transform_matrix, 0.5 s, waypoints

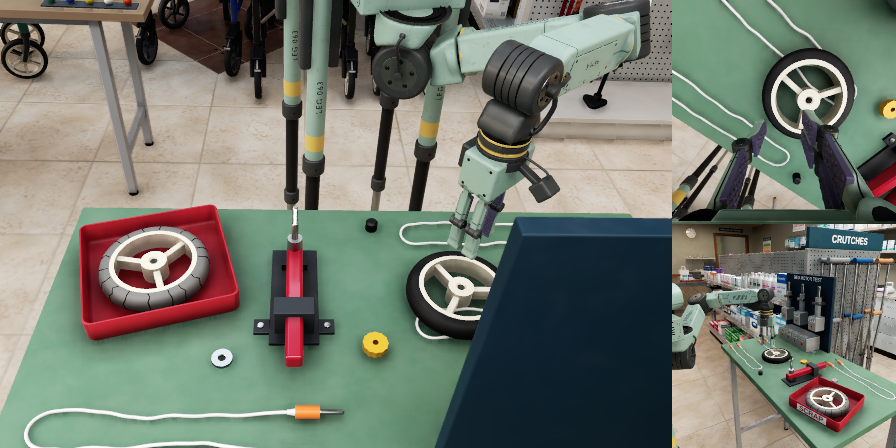R 649 -52 95, 0 0 -100, 45 -89 0, 44. Camera 1174 -445 670, -69 24 -68, 28 96 6
matrix: 0.892 0.452 0.004 0.649 0.452 -0.892 -0.003 -0.052 0.002 0.005 -1.000 0.095; gripper: 0.044

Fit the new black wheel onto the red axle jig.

matrix: 0.697 0.717 -0.002 0.641 0.717 -0.697 0.002 -0.035 0.000 -0.002 -1.000 0.068
